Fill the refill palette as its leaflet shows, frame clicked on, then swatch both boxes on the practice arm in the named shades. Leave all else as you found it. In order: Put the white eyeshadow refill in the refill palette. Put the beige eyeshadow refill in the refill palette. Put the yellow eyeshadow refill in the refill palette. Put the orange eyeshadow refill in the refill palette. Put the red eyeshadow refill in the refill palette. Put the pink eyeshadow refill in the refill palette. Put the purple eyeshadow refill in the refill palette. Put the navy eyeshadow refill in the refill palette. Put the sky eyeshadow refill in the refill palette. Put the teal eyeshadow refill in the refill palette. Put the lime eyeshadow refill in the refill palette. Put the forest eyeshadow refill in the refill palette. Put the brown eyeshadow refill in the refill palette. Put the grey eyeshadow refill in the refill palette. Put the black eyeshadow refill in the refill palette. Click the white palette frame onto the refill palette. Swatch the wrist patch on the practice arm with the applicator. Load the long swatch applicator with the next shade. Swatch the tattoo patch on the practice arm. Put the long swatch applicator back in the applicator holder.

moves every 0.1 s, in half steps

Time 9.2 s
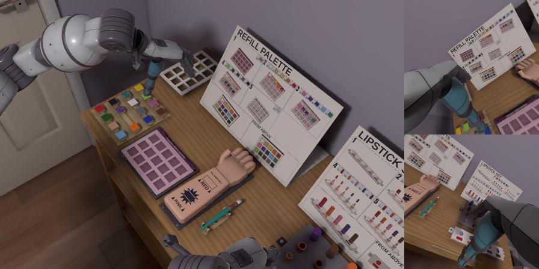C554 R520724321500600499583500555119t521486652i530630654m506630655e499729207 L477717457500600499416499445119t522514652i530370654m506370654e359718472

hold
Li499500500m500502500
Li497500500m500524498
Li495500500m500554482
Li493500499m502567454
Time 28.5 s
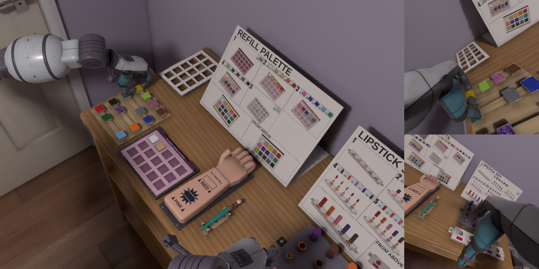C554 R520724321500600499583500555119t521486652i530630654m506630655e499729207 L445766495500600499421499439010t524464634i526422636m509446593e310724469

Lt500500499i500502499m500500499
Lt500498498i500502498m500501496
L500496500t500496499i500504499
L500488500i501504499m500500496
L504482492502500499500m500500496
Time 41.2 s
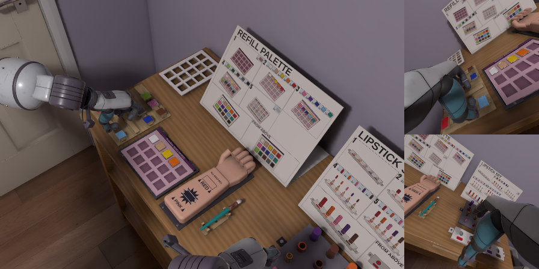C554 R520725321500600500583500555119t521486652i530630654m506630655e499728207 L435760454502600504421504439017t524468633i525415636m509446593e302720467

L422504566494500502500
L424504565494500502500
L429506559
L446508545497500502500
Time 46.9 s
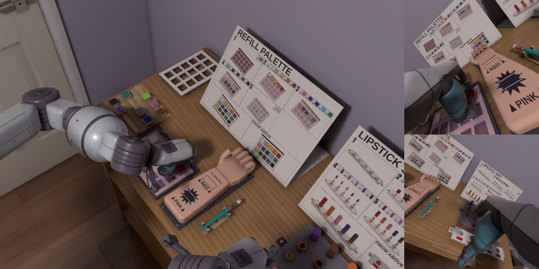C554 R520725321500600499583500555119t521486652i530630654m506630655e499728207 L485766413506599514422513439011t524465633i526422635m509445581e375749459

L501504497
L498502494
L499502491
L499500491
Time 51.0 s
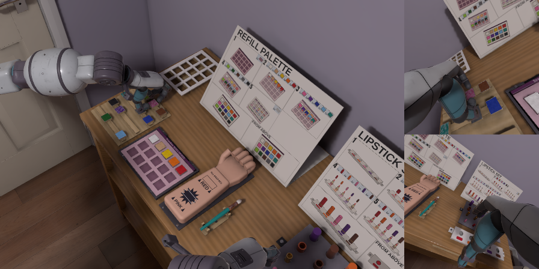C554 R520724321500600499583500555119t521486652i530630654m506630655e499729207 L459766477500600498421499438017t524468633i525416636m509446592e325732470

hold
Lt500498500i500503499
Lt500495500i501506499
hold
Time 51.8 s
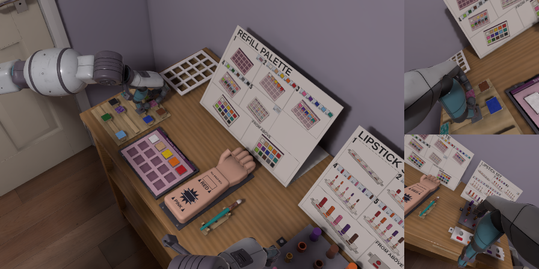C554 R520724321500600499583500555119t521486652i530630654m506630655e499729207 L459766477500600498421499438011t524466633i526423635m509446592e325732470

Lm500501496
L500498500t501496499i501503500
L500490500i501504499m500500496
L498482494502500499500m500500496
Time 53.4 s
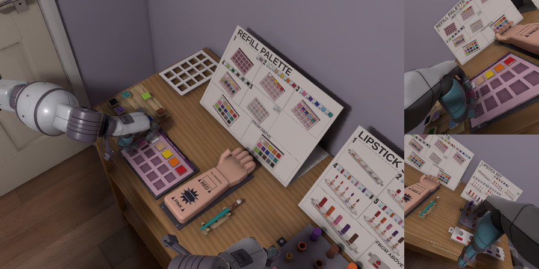C554 R520724321500600499583500555119t521486652i530630654m506630655e499729207 L454763436507599514422514439011t524465634i527422636m509445581e332739468

hold
hold
L501508502
L502514503499500503500
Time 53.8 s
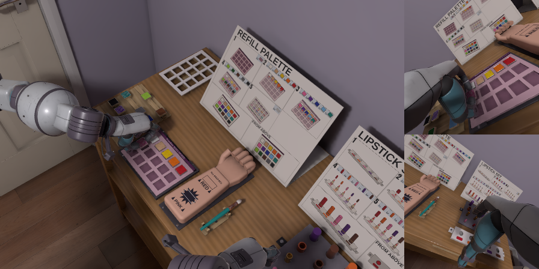C554 R520724321500600499583500555119t521486652i530630654m506630655e499729207 L454764436506599514422513439011t524465634i527422636m509445581e332740468

L502514503
L501508502
L501504497
L500500493
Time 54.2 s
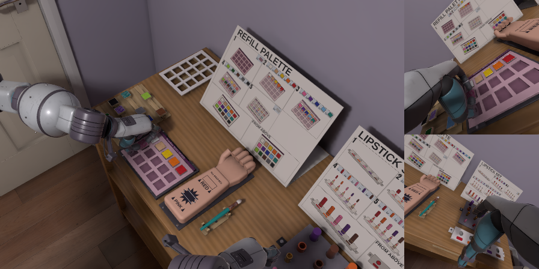C554 R520725321500600499583500555119t521486652i530630654m506630655e499729207 L454766436505599514422512439011t524465634i527422636m509445581e332740468

L499500491
L499502491e501496502
L498502494
hold
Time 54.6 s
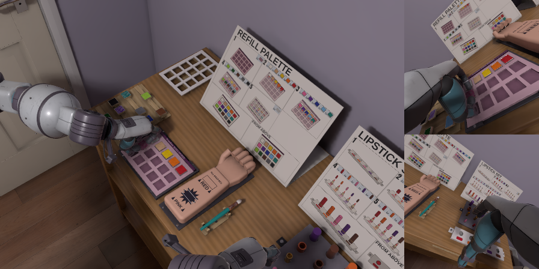C554 R520724321500600499583500555119t521486652i530630654m506630655e499728207 L454766435505599514422513439010t524463633i526421636m509445581e333740468

Lt501498499
hold
Li500505498
Lt500499500i500502500
L498498497t499500500i500499500
L499496498t500501500
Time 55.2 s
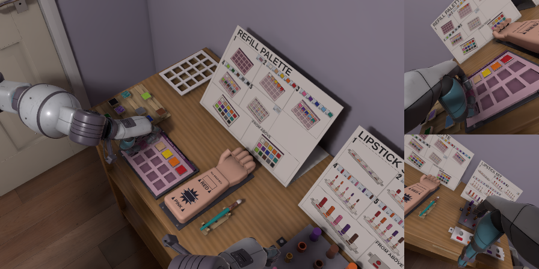C554 R520725321500600499583500555119t521486652i530630654m506630655e499729207 L454766434505599514422512439010t524463633i526420637m509445581e333740468

L497496499t500502500i500499499
L498494501t500503500i500498500m500500501
L498492504t500505500i499495499m500501505
L491484516498500501500t500503500i499496499m500500507
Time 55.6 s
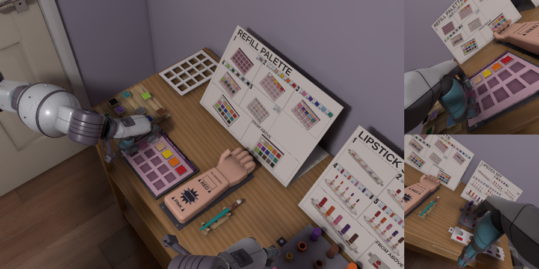C554 R520724321500600499583500555119t521486652i530630654m506630655e499729207 L454764435505599514422512439014t524466633i526418636m509446582e333740468

L480480531494500502500m500500508
L466480556492500503500m500500507
L452484577491500504500i500501500
L443490590490500502500e391432498
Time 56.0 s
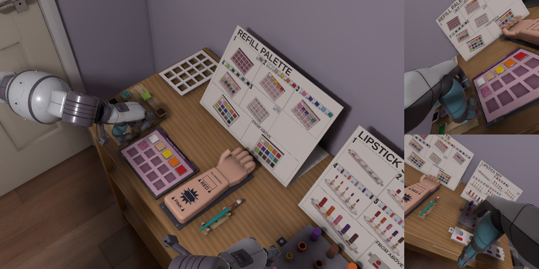C554 R520725321500600500583500555119t521486652i530630654m506630655e499729207 L447761445503600509421507439016t524467633i525415635m509446592e320732469

L441496594490500502500e392426492
L445502592490500502500
L449506584490500502500
L461510566492500503500m500500501
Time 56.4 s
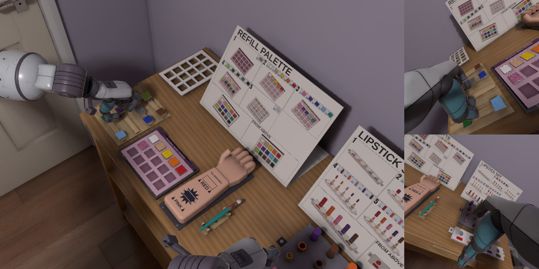C554 R520724321500600500583500555119t521486652i530630654m506630655e499729207 L435761464501600501421501438016t524467633i525416635m509446592e300718467

L473512545494500502500
L488508521
L496502505
L500502500
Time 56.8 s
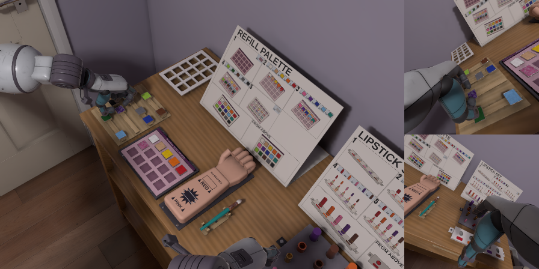C554 R520724321500600500583500555119t521486652i530630654m506630655e499729207 L431762470500600498421499439016t524467633i525416635m509446593e295714465

hold
hold
hold
L500510500
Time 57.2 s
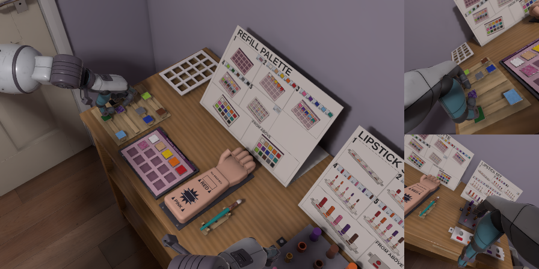C554 R520724321500600499583500555119t521486652i530630654m506630655e499729207 L431763470500600498421499438016t524467633i525416635m509446593e295714465

L501518502
L501518502
L500512500
hold
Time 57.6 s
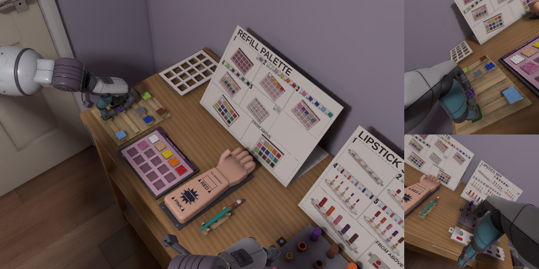C554 R520725321500600499583500555119t521486652i530630654m506630655e499729207 L432766470500600498421499438016t524467633i525416635m509446593e295715465

hold
hold
Lt500499500i500502500
Lt500496500i501505500
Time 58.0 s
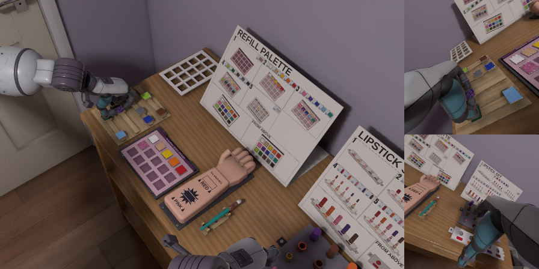C554 R520725321500600499583500555119t521486652i530630654m506630655e499729207 L432766470500600498421499438015t524467633i526417635m509446593e295715465

hold
Lt500496500i501505500
Li500505500
Lt500502500i500501500
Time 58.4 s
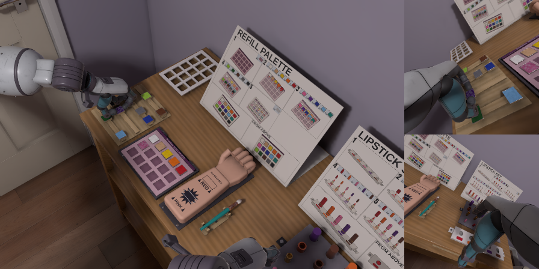C554 R520724321500600499583500555119t521486652i530630654m506630655e499729207 L432766470500600499421499438010t524464633i526421636m509446593e295715465

Lt500500499i500503498m500500497
Lt501499499m500501496
L500498500t501496499i501503499
L500492500m500500496
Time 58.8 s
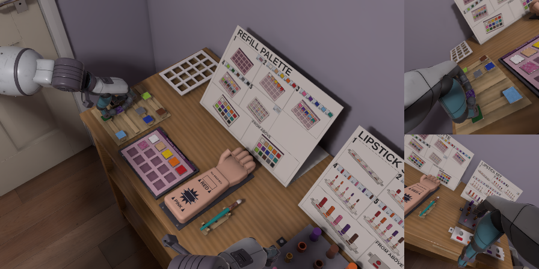C554 R520725321500600499583500555119t521486652i530630654m506630655e499729207 L431766470500600498421499438010t524465633i526422635m509447589e295715465

L502484499m500500496
L510480486502502499500i500504499m500500496
L520478469504502499500m500500496
L536482446506500498500
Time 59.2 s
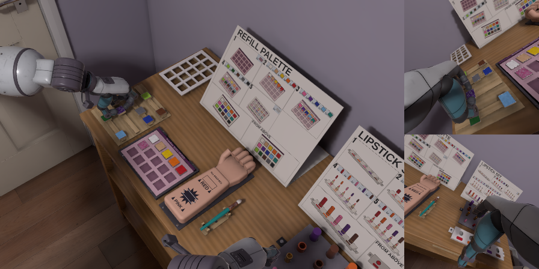C554 R520724321500600499583500555119t521486652i530630654m506630655e499729207 L434761466501600500421501439010t524465634i526422636m509446584e297716466

L549486427508498497500t500496498m500499497e567546516
L557490417508500497500e586554516
L559494413508500497500e597560513
L558500411508500497500m500499499e605562507
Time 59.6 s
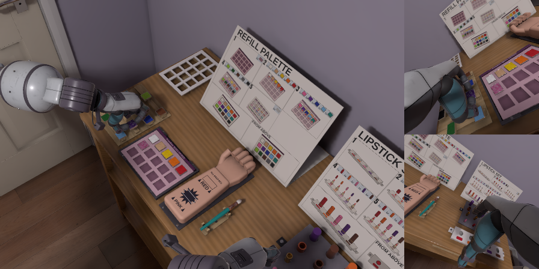C554 R520725321500600499583500555119t521486652i530630654m506630655e499729207 L446760448503600506421506439010t524465633i526422636m509446582e314728469

L556502412509500499500e612558503
L555506418509500499500e610554497
L550510424508500497500e599548492
L538516442505500497500e571538490
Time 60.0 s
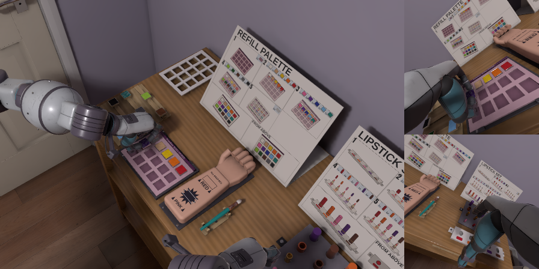C554 R520725321500600499583500555119t521486652i530630654m506630655e499729207 L458761432505599512421511439011t524465633i526422636m509445581e337739469

L524516464505500497500
L510510483
hold
hold
L498502501
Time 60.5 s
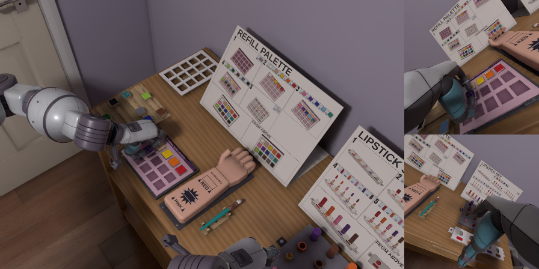C554 R520724321500600499583500555119t521486652i530630654m506630655e499729207 L460763429506599513422513439011t524465633i526422636m509445581e343743467

L501510502499500503500
L502516503
L503514501501500502500
L500510500
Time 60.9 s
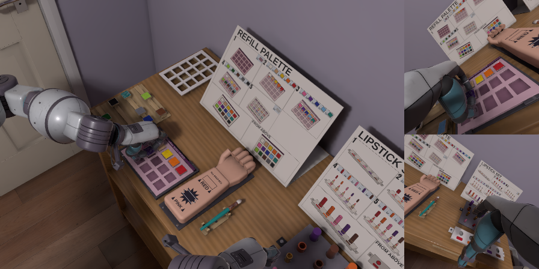C554 R520725321500600499583500555119t521486652i530630654m506630655e499729207 L460765429505599514422512439011t524465633i526422636m509445581e343744467

L501504497
L499502496
L499500491
L499500491
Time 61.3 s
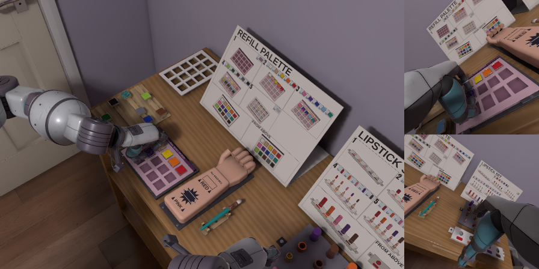C554 R520725321500600499583500555119t521486652i530630654m506630655e499729207 L460766428505599514422512439011t524464633i526421636m509445581e343744467

L498500494t500497499
hold
Li501506497
hold
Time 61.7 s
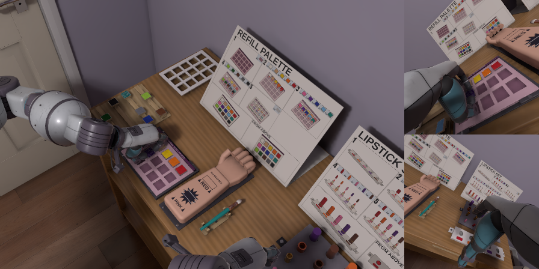C554 R520725321500600499583500555119t521486652i530630654m506630655e499729207 L460766428505599514422512439010t524463633i526421636m509445581e344745467

Lt500499500i501505498
Li500502499
L498498497t500501500i500499500
L498496497
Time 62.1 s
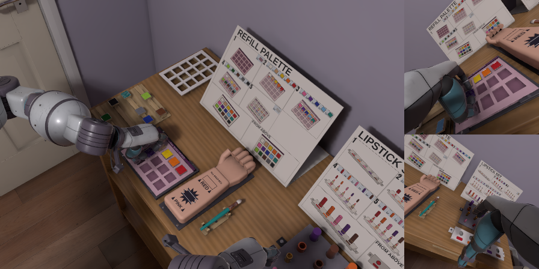C554 R520725321500600499583500555119t521486652i530630654m506630655e499729207 L460766427505599514422512439011t524463633i526419637m509445581e344745467

L499494498t500502500i500499500
L500494500t500502500i500499500
L501492502t500504500i499497500
L501484512496500501500i499496499m500501505
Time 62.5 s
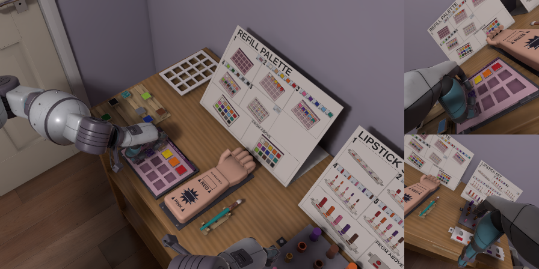C554 R520725321500600499583500555119t521486652i530630654m506630655e499729207 L460764427505599513421512439015t524466633i525417637m509445581e344744467

L497480527494500502500i500497499m500500507
L494480551492500503500t500501501i500499499m500500508
L493484573492500503500m500500507e452464511
L490490587491500504500e442462511
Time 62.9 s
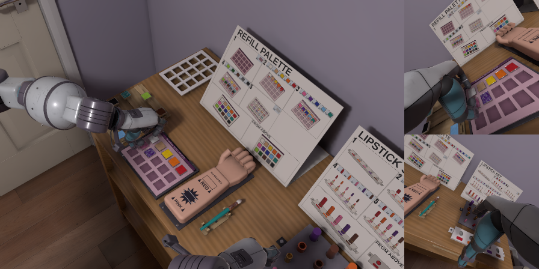C554 R520724321500600500583500555119t521486652i530630654m506630655e499729207 L458761439502600508421507439017t524468633i525415635m509446591e338739469

L491496592490500502500e440468508
L490502587490500502500e449474504
L492506579492500503500
L495510559492500503500
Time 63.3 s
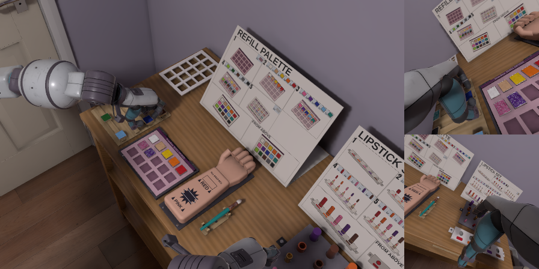C554 R520724321500600500583500555119t521486652i530630654m506630655e499729207 L456761457500600501421500439017t524468633i525415635m509446592e327733470

L497512538494500502500
L498510518
hold
hold
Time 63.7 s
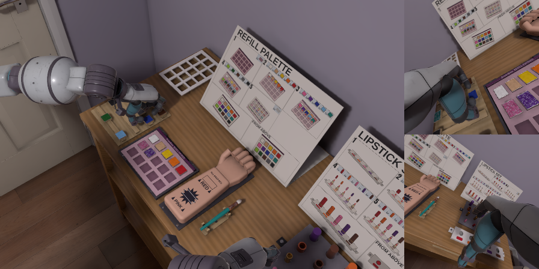C554 R520724321500600499583500555119t521486652i530630654m506630655e499729207 L456763460499600499421498439017t524468633i525415635m509446592e325733470

hold
L499508496499500498500
L498516494m499500501
L498516497
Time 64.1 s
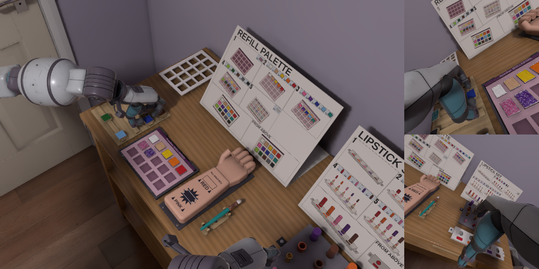C554 R520724321500600499583500555119t521486652i530630654m506630655e499729207 L456765459500600498421499439017t524468633i525415635m508446593e324733469

L500512500
L500506500
hold
hold
Lt500498500i500502500
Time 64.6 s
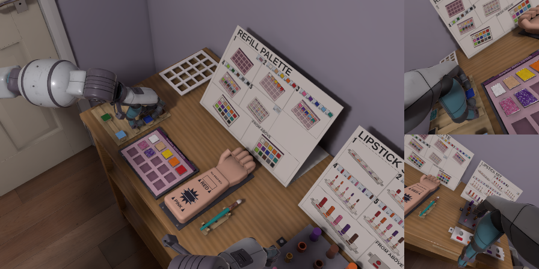C554 R520724321500600499583500555119t521486652i530630654m506630655e499729207 L456766459500600498421499439017t524468634i525415635m508446593e324734469

Lt500495500i501505500
Li501505500
Li501505500
Li500505500
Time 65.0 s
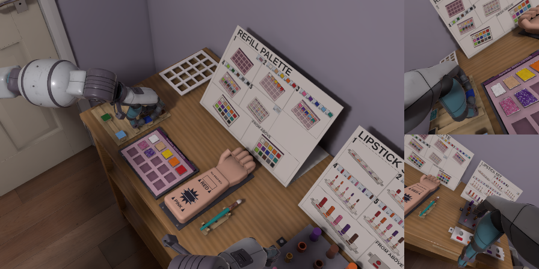C554 R520724321500600499583500555119t521486652i530630654m506630655e499729207 L456766459500600498421499439010t524464634i526421636m508446593e324734469

Lt500503500i500501500
Lt500501499i500502499m500500499
Lt501498498i501502498m501501496
Lt501496498i501504498
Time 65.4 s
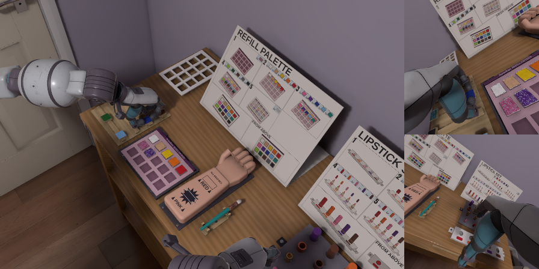C554 R520725321500600499583500555119t521486652i530630654m506630655e499729207 L456766459500600498421499439010t524465633i527422635m509446591e324734469

L500492500m500500496
L501484497t500497499m500500496
L504478485503500498500m500500496
L507478468506500498500i500504499m500500496
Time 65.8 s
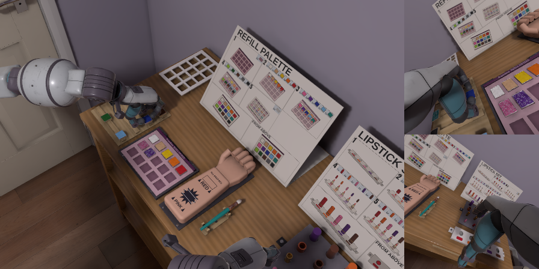C554 R520724321500600499583500555119t521486652i530630654m506630655e499729207 L456762458501600500421500439010t524465633i527422635m509446586e325733469

L515480441508500497500m500500496
L521484415508500497500e556518500
L525492402510498498500m500499497e572524499
L527498399510498498500e583530493
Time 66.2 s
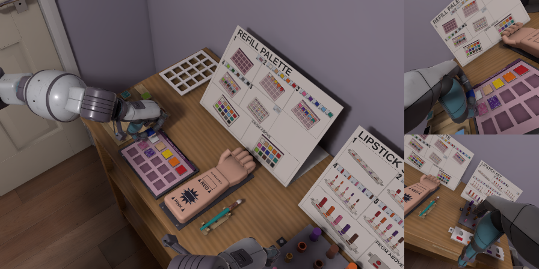C554 R520725321500600499583500555119t521486652i530630654m506630655e499729207 L461760440503600506422506438011t524465633i526422636m509446582e336737469

L525504400509500496500
L522510409508500497500
L516516433509500499500
L512518458507500500500
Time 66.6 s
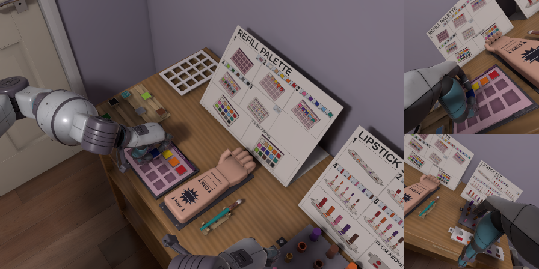C554 R520725321500600499583500555119t521486652i530630654m506630655e499729207 L465762423505599513422512439011t524465633i526422636m509445581e352745466

L505512479
hold
L499502498
hold
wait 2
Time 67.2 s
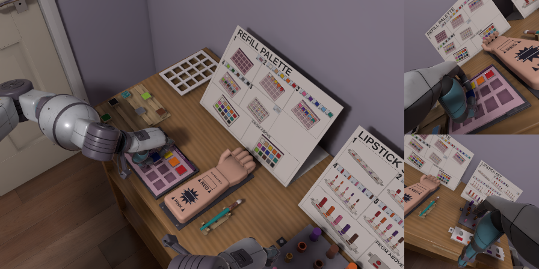C554 R520725321500600499583500555119t521486652i530630654m506630655e499729207 L466763421505599514422512439011t524465633i526422636m509445581e354746465

L501506502502500499500
L503514501
L503514501
L502508499
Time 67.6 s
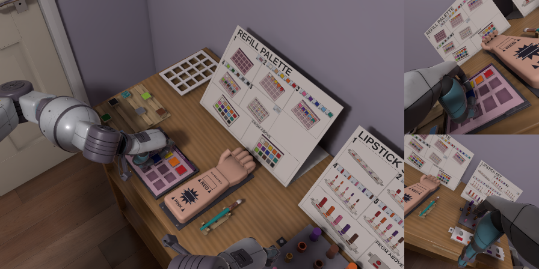C554 R520725321500600499583500555119t521486652i530630654m506630655e499729207 L466765421505599514422513439011t524465633i526422636m509445581e354747465

L501504497
L498502494
L499500491e502496503
L499500491
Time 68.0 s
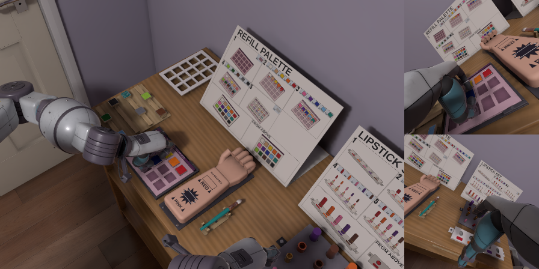C554 R520725321500600499583500555119t521486652i530630654m506630655e499729207 L466766420506599514422513439011t524465633i526422636m509445581e354747465

hold
hold
Lt500498499
hold
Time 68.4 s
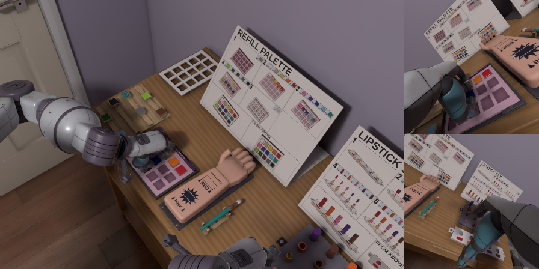C554 R520725321500600499583500555119t521486652i530630654m506630655e499729207 L466766420506599514422513439011t524464633i526422636m509445581e355747465

Li501504498
Lt500499500i500501500
L499498498t500501500i500499500
hold
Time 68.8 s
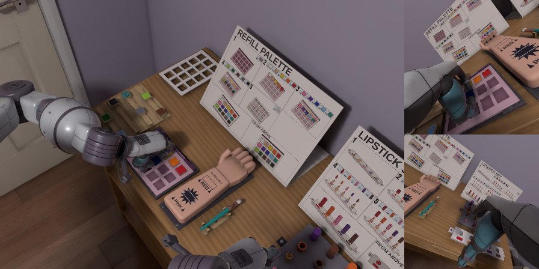C554 R520725321500600499583500555119t521486652i530630654m506630655e499729207 L466766420506599514422513439011t524464633i526421636m509445581e355747465

L499496498t500502500i500499500
L500494500t500503500i499496500m500500502
L499490503t500504500i499495499m500501507
L490484510497500502500t500502500m500501509
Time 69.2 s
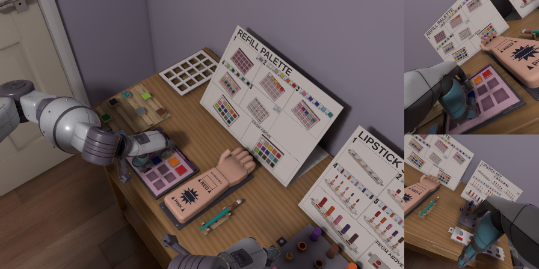C554 R520725321500600499583500555119t521486652i530630654m506630655e499729207 L466764420506599514422513439015t524467633i526418636m509446583e355747465

L475480520494500502500m500500507
L453480540492500503500m500500505
L434486556492502503500
L422492564490502502500m500500502e372448516
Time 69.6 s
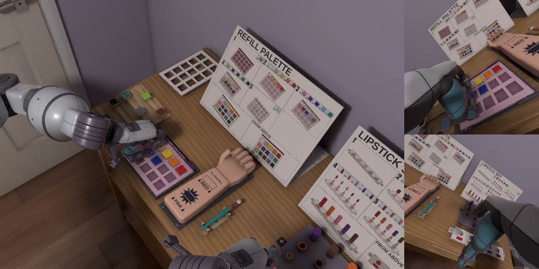C554 R520725321500600500583500555119t521486652i530630654m506630655e499729207 L457761427504599509421509439017t524468633i525416635m509446592e341742468

L421496565490500502500e364438511
L424502562491500504500
L431506558491500504500
L446510545491500504500
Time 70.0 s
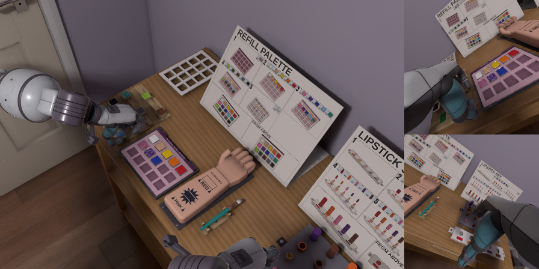C554 R520724321500600500583500555119t521486652i530630654m506630655e499729207 L440761440501600503421503439017t524468633i525416635m509446592e314729469

L465512530492500503500
L483510514
L496504505498500501500
hold
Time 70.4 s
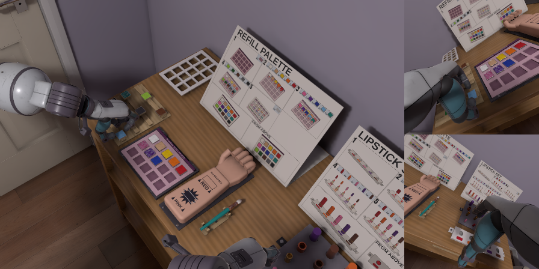C554 R520724321500600500583500555119t521486652i530630654m506630655e499729207 L435763444500600499421499439017t524468633i525416635m509446592e306724468

hold
L500510500
L498518501
L500518500498500501500
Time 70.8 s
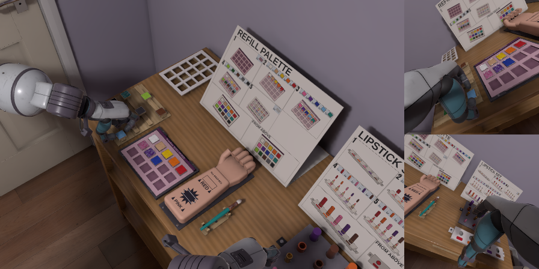C554 R520724321500600499583500555119t521486652i530630654m506630655e499729207 L435764444500600499421499439017t524468633i525416635m509446592e306724467

L500512500
hold
hold
L500500500
hold
